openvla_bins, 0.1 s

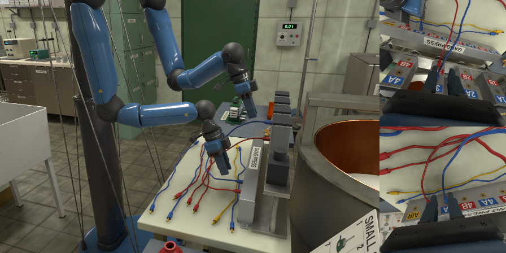R 127 151 960, 35 91 22, 36 -35 87, 27. L 227 -49 981, 36 90 26, 24 -35 90, 27. Base. Camera 584, 0 -93 -37

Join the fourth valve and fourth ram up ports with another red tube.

124 116 124 128 140 133 72 120 123 140 128 117 124 73 128 128 128
